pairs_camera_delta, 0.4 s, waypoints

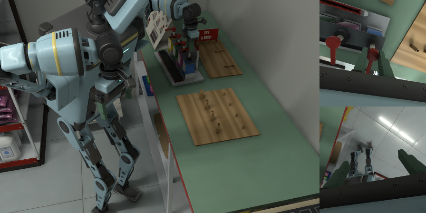R -137 -4 999, 1 75 67, -56 56 -62, 110. L 161 -311 1682, 2 74 67, 34 63 -70, 24. Base. Camera 1091, 0 -75 -67

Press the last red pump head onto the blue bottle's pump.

R: position x=+0 y=+0 z=+0 rotation rx=+0.1 ry=-0.1 rz=+0.1 | L: position x=+0 y=+2 z=+2 rotation rx=-0.1 ry=+0.2 rz=+0.2 grip=-23 | base forward=+0 left=+0 turn_left=+0.0
